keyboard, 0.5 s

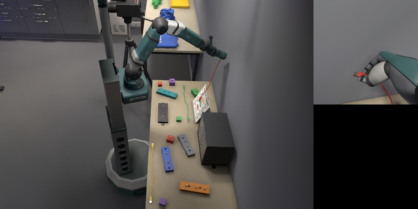R 487 991 1421, 26 74 62, 89 7 -46, 1, tips 16 36 124, 16 58 125, 7 45 62. Base. Camera 1423, 1 73 69, 100 -2 0

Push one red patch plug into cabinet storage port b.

> x1 B 4 0 0.1
